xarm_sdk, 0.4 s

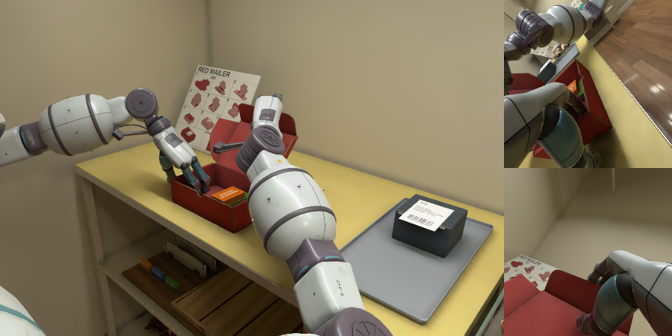R 938 201 1047, 69 51 -51, 48 20 85, 47, tips 20 26 153, 30 97 155, 6 91 154. L 752 329 875, 21 0 -98, -11 99 -2, 62, tips 21 -17 153, 30 -99 155, 6 -99 155. Base. Camera 141 -510 1377, 66 64 -40, 70 -72 0
right.set_servo_cartesian([937.8, 200.9, 1046.7, 121.1, -6.1, 122.9])
right.set_gripper_position(338)
right.move_thumb(20.5, 26.0, 153.5)
right.move_index(30.3, 97.1, 155.2)
right.move_middle(5.7, 90.5, 154.1)
left.set_servo_cartesian([751.7, 328.6, 874.8, -178.9, 12.0, -173.5])
left.set_gripper_position(441)
left.move_thumb(21.1, -17.0, 152.8)
left.move_index(29.9, -99.3, 155.0)
left.move_middle(5.6, -98.9, 154.9)
base.move(0.0, 0.0, 0.0)

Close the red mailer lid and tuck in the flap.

right.set_servo_cartesian([932.8, 201.7, 1022.6, 117.9, -4.1, 123.1])
right.set_gripper_position(301)
right.move_thumb(21.2, 27.1, 153.2)
right.move_index(30.2, 88.8, 153.9)
right.move_middle(5.7, 91.3, 154.3)
left.set_servo_cartesian([752.2, 327.8, 862.6, -180.6, 11.7, -174.1])
left.set_gripper_position(471)
left.move_thumb(21.1, -16.9, 152.8)
left.move_index(32.0, -107.3, 155.3)
left.move_middle(5.6, -99.1, 154.9)
base.move(-0.2, -0.1, 0.0)
